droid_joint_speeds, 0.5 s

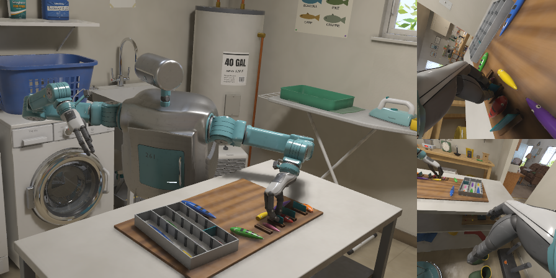R joints 108 71 -61 126 111 -69 39, 439 -171 151, -24 41 -88, 87 50 0, 96, tips 15 -12 123, 21 106 124, 4 106 125. L joints 145 101 -113 108 92 -62 -29, 497 503 36, 19 19 -96, -85 52 -6, 0, tips 15 -41 124, 24 -53 125, 7 -54 125. Torso joints 134. Base. Camera 1762 556 674, -93 -21 -31, -25 97 7

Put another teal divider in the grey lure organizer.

[0.00, 0.00, 0.00, 0.00, 0.00, 0.00, 0.00, 0.00, 0.000, 0.000, 0.000, 0.000, 0.000, 0.000, 0.000, 0.000, 0.000, 0.03, -0.07, 0.15, -0.02, 0.03, -0.16, 0.08, 1.00, 0.000, 0.000, 0.000, 0.000, 0.000, 0.000, 0.000, 0.000, 0.000, 0.000, 0.000, 0.000, 0.000]
